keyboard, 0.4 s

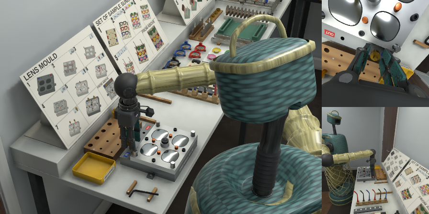R -112 1037 1225, 1 100 0, -32 0 -95, 35. Base. Camera 1115, 0 59 81, 100 1 0

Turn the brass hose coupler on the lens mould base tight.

> x35
